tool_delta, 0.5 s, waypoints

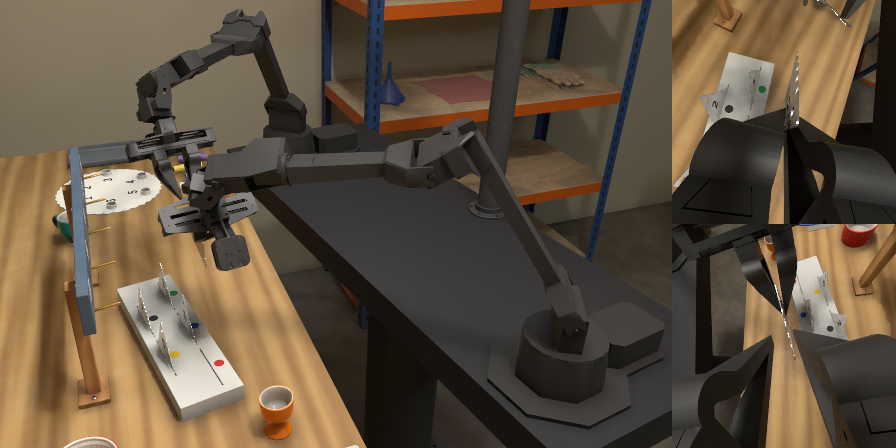R -251 518 1031, 32 76 -56, -87 1 -49, 20. L -220 571 971, -28 82 50, 87 0 49, 0. Camera 740, 0 49 87, 100 -1 0

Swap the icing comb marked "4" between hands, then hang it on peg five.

R503504553500503501501 L500500500500500500500
